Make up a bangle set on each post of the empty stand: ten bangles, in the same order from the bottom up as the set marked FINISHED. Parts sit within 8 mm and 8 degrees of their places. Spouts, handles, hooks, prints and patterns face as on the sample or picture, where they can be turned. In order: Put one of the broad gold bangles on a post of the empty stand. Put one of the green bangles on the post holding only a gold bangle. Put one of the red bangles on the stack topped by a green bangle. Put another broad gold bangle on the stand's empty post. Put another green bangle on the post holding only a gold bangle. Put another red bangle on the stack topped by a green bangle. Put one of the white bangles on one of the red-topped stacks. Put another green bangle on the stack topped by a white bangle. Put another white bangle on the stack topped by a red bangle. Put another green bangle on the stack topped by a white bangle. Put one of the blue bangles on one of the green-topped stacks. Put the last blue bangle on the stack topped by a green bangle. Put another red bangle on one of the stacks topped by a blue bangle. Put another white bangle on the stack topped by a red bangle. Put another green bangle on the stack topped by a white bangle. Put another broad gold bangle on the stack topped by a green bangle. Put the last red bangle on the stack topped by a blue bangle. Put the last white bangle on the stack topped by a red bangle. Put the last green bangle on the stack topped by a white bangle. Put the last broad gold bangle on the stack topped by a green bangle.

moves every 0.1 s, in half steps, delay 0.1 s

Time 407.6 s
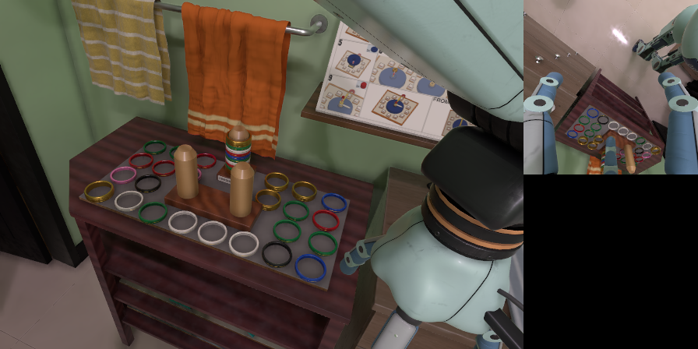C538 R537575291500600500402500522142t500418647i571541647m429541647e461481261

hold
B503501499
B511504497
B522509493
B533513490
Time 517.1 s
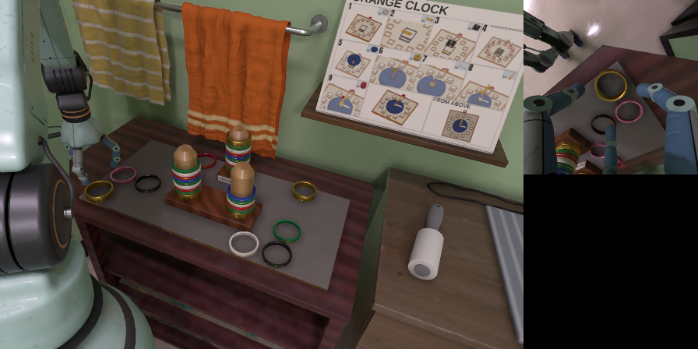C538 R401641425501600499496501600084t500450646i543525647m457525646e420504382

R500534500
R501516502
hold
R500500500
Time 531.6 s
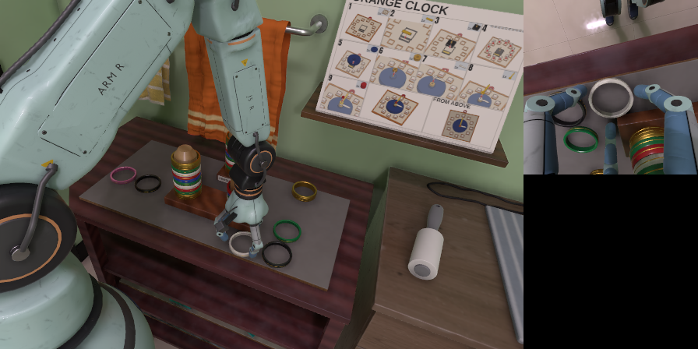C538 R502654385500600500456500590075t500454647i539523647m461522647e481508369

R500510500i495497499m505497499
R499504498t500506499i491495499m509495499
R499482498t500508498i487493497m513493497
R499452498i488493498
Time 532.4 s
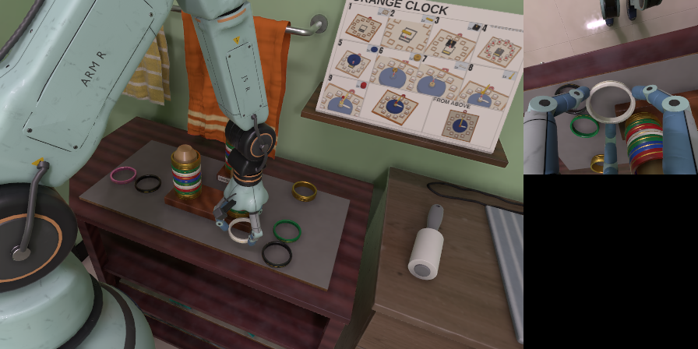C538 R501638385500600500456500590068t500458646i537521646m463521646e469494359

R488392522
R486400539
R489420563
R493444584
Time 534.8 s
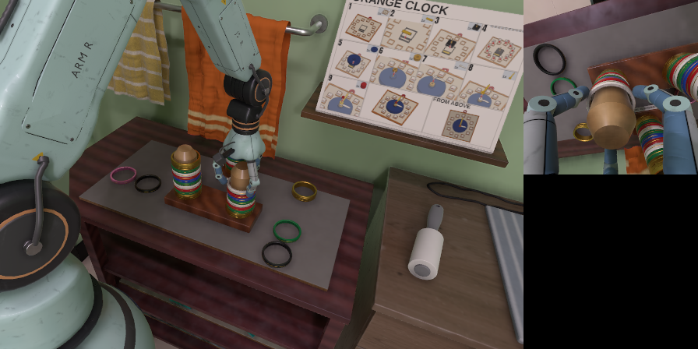C538 R499629410500600500456500590072t500456646i539522646m462522646e466498367

Ri504502500
Rm497502500
R500496500m499501500
R500476500i500501500
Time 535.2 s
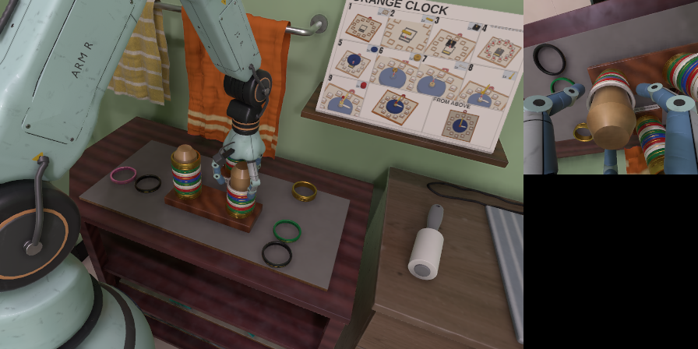C538 R499629410500600500456500590084t500450646i543524646m457525646e466498367

R502450499
R514424492
R531414481
R559438466
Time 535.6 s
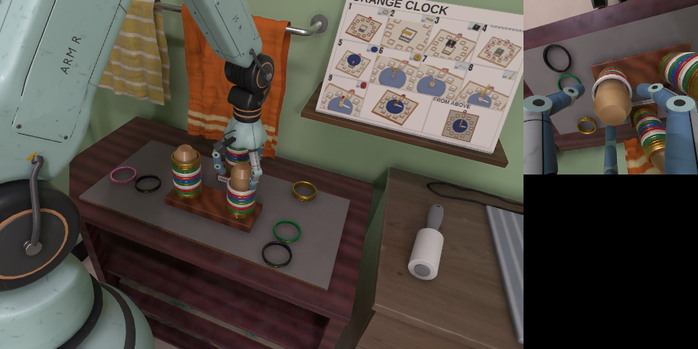C538 R500619410500600500456500590084t500450646i543525646m457525646e463493362

R583476456
R589520457
R581554464t500501500i499499500m501500500
R567580475t500505500i494497500m506497500
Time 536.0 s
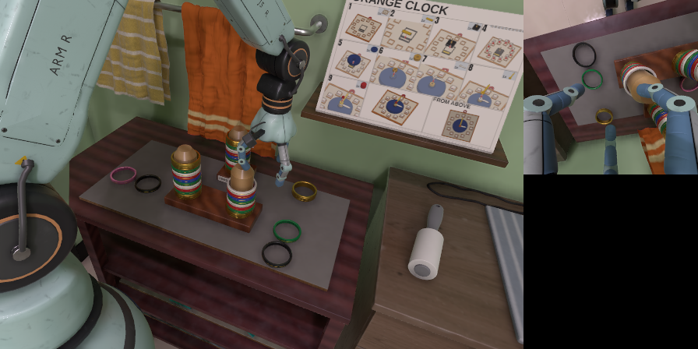C538 R516613401500600500456500590084t500450646i543525646m457525646e467492357

R552596485t500501500i500499500m501500500
R536604494i501500500
R526606500t500499500i502501500m498501500
R515596505
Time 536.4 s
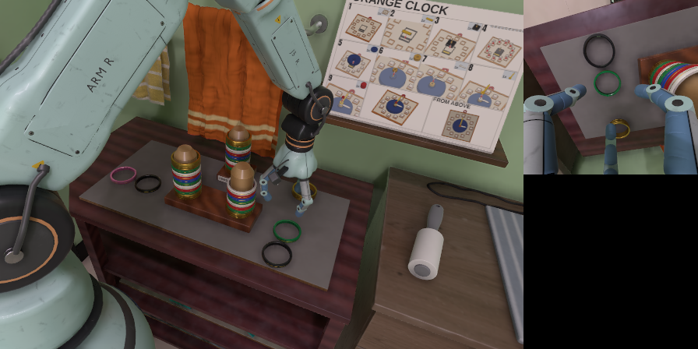C538 R528635397499600500456500590081t500451646i542524646m458524646e484508365

R506576506
R502546503
R500520500
R500506500
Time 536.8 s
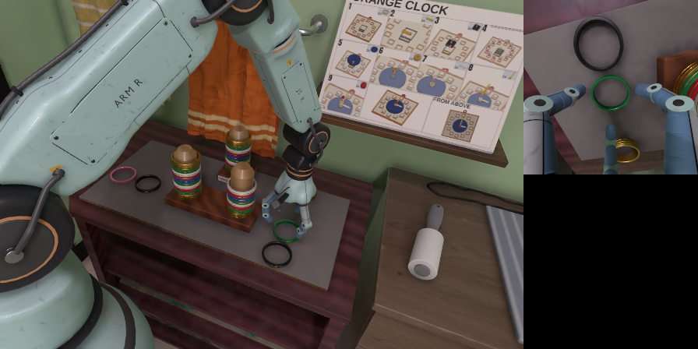C538 R530649398500600500456500590081t500451646i542524646m458525647e489515369

hold
hold
hold
R500522500t500502500i497498500m503498500
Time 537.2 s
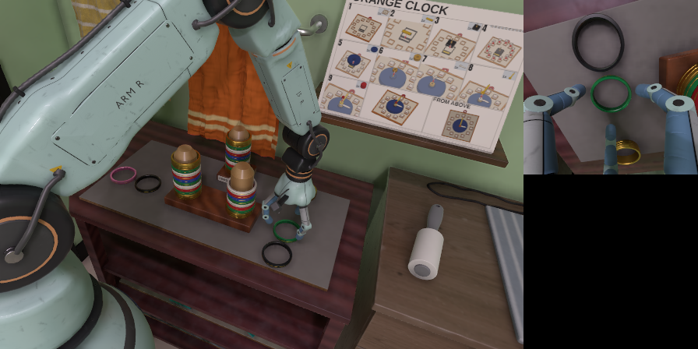C538 R530650398500600500456500590081t500451646i542524646m458525647e489515369

R500540500t500506499i492496499m507496499
R500538500t500505500i496498500m504497500
R500522500t500505500i496498500m504497500
R497512499t500500501i499499500m501499500
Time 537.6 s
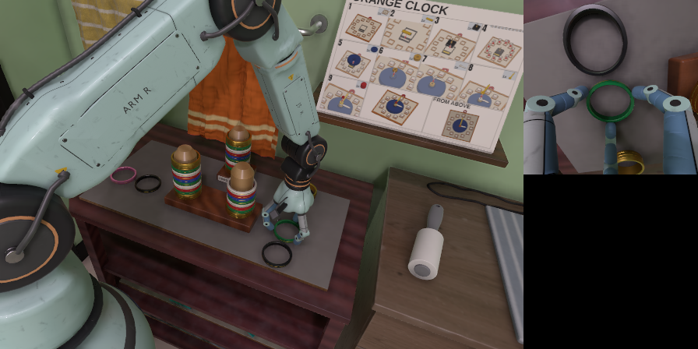C538 R530656398500600500456500590071t500456646i537522646m462522646e491520371

R499502498t500503500i494496500m506497500
R500488500t500507499i490494499m511495499
R500466500t500508498i489494498m512494498
R497432499500506500500t500510498i488494497m513494497
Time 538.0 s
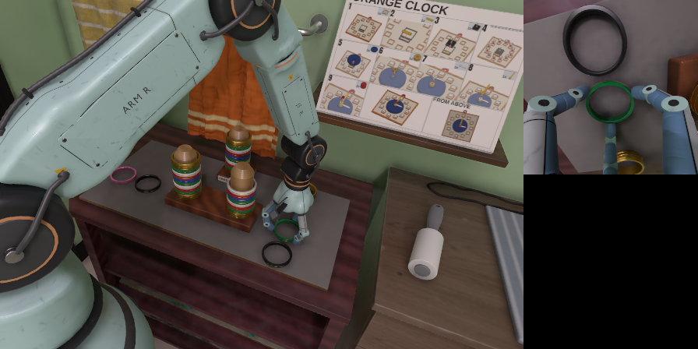C538 R530653398500600500456500590068t500457646i536520646m463521646e490518370

R494406501500512500500
R489394505500516500500
R483396506500518500500
R475398509498520501500
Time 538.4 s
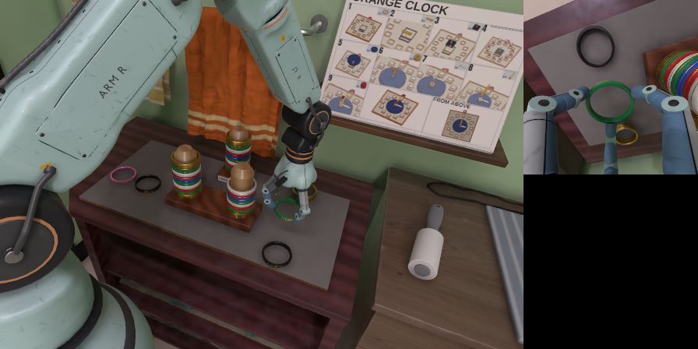C538 R528635399501600500465500594068t500457646i536521646m464521646e484507365

R466402514499520503500
R450412521501520502500
R432428528500520500500
R417454532498518501500
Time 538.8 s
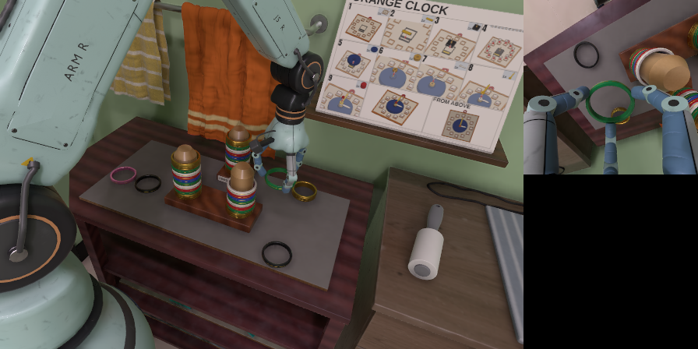C538 R517612403501600501482500598068t500457646i536521646m464521646e468493357

R411478534498516501500
R426498529501512502500
R447510521501506502500
R470510512
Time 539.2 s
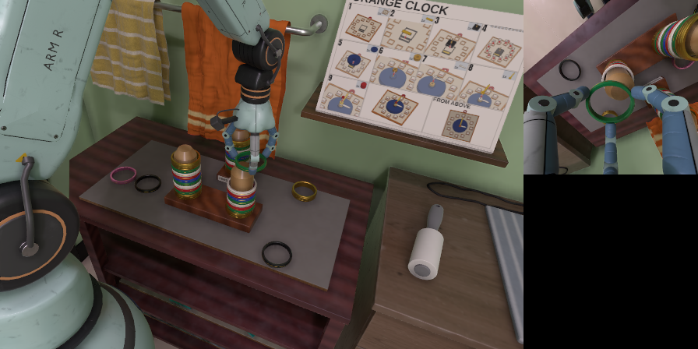C538 R502610409501600500490500600068t500457646i536521646m464521646e461490357

R485504507
hold
hold
Ri487495498
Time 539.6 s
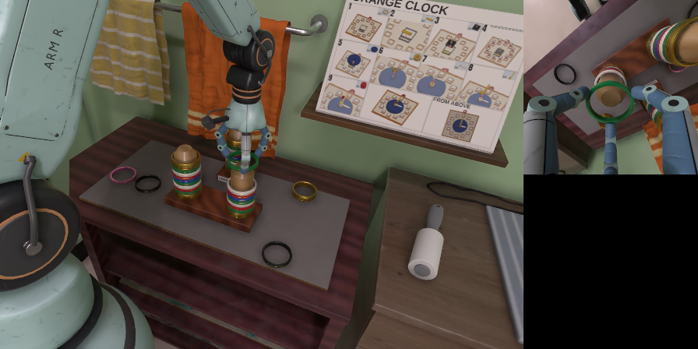C538 R498611410500600500490500600068t500457646i536521646m464521646e459490358

hold
R501504502
R502518503
R502534503
R501554502
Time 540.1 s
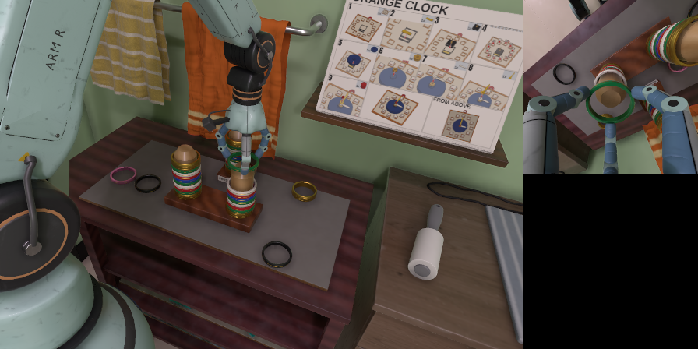C538 R499613410500600500490500600068t500458646i536521647m464521646e460491359

R501566502
R500552500
R499530498500502500500t500506499i490495498m509495498
R499514498t500502500i497498500m503498500
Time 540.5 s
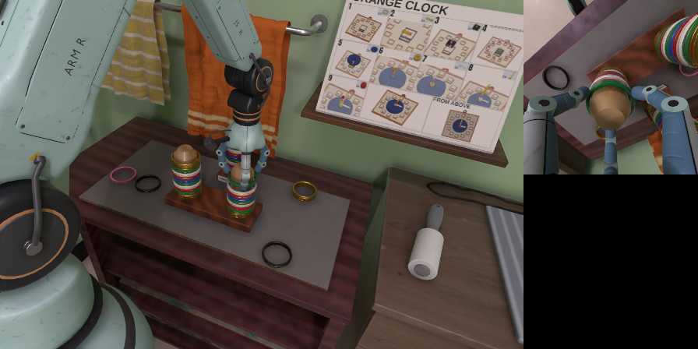C538 R499625411500600500490500600068t500458646i536521647m464521646e465496365

R500508500t500499500i501501500m499501500
Rt500497500i503502500m498502500
Rt500495500i504503500m496502500
Rt500493500i507504500m494503500
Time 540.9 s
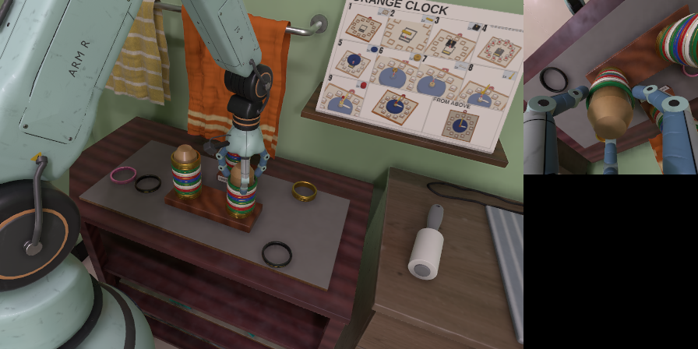C538 R499627411500600500491500600072t500456646i538522647m462522647e465497366

Rt500495500i505502500
Rm497502500
R500496500
R499478498504502500500
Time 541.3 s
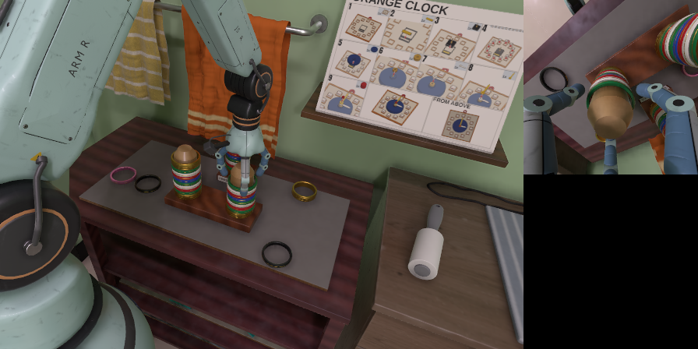C538 R499627411500600500491500600084t500450646i544525647m456525647e465497366

R503460501508506498500
R523452507516510495500
R545456517523514495500
R563472527527518495500
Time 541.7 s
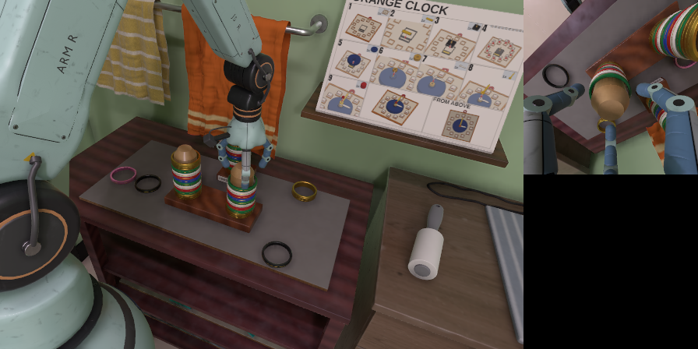C538 R502618412503600509497491600085t500450646i544525647m456525647e463492359

R573492535530520496500
R576508540533520496500
R572518540533518496500
R574528544536518497500
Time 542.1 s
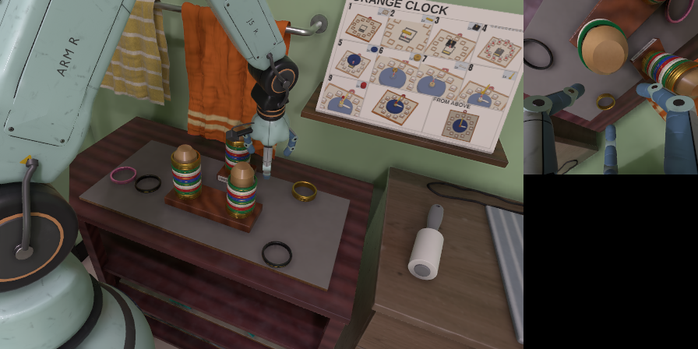C538 R518617420508595531511469594085t500450646i544525647m456525647e470495360

R573538547534518498500
R575550550529516498500
R573560554522512498500
R568568557513508499500
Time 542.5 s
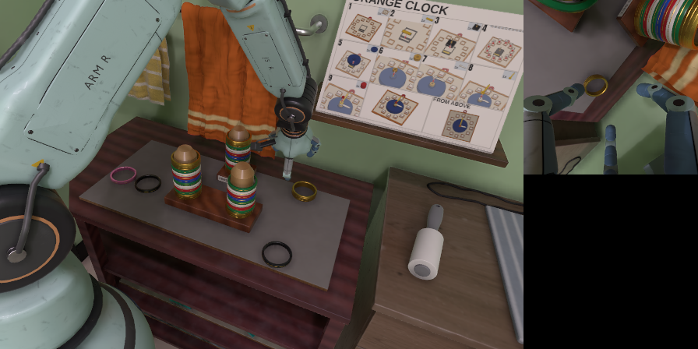C538 R532624430513587548520450584085t500450646i544525647m456525647e479503364

R559572558
R544566548
R529552536
R514534519
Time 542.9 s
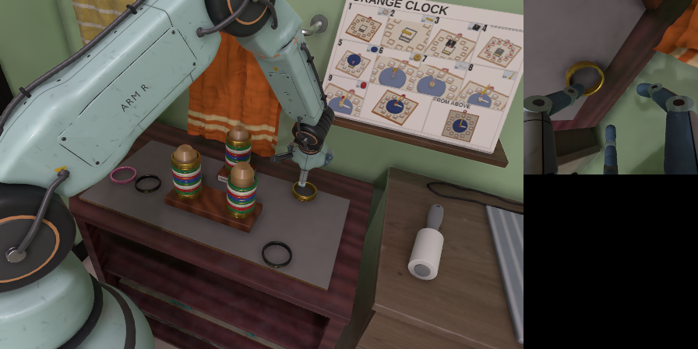C538 R545639441515584552523446581085t500450646i544525647m456525647e490520372

R504518507
hold
hold
hold
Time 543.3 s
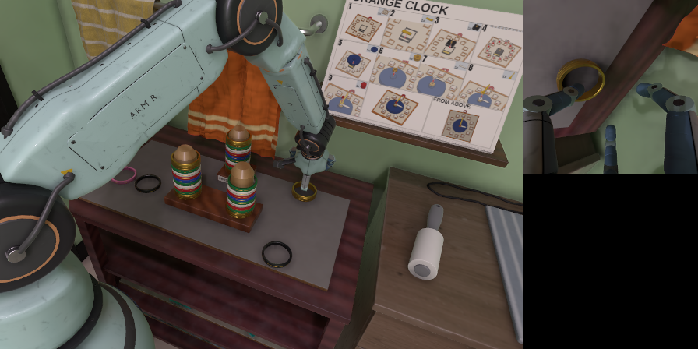C538 R547644443515584552523446581085t500450646i544525647m456525647e493525374

R502502508
R504504514
R503504517
R502506515
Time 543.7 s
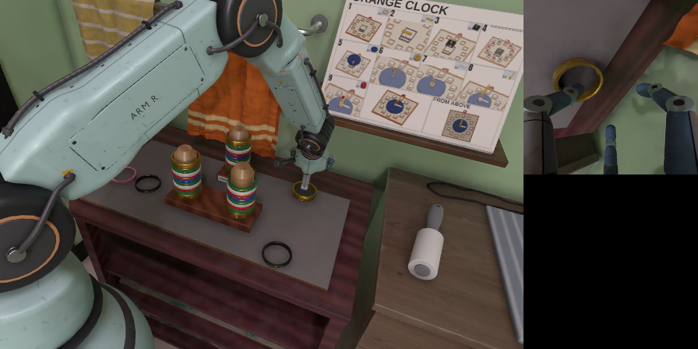C538 R547644445515584552523445581085t500450646i544525647m456525647e493527376

R502514508
R501520502
R500522500
R499518498
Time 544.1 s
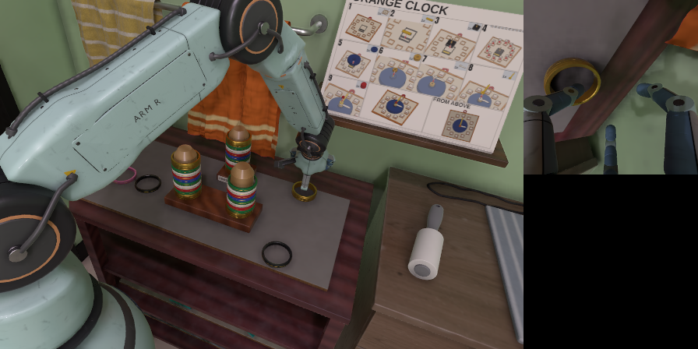C538 R548647447515584552523446581085t500450646i544525647m456525647e493529377

R494512487496500500500
R492506472492500502500
R486504455488500503500
R482504441484500505500
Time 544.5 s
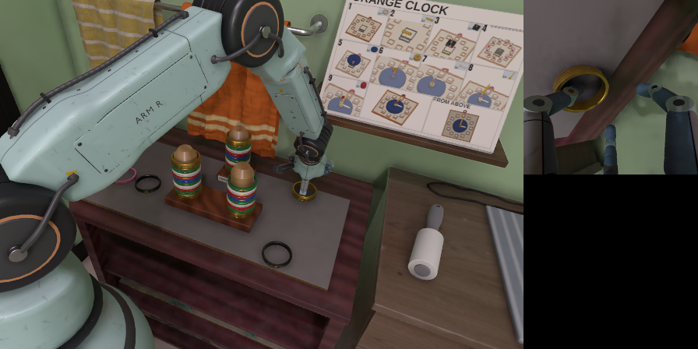C538 R546650442514586549524449583085t500450646i544525647m456525647e494528376

R480506437483500506500
R480508437481500507500
R483508442482500504500
R486504450484500505500
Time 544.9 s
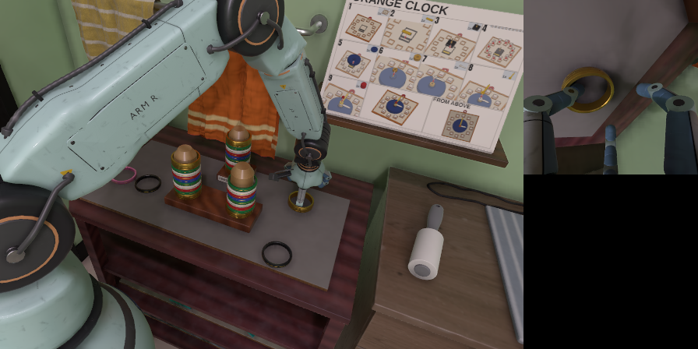C538 R543651430511591539525459588085t500450646i544525647m456525647e493525373

R489504467490500504500
R494500483494500501500
R499484498
R501468506498498501500
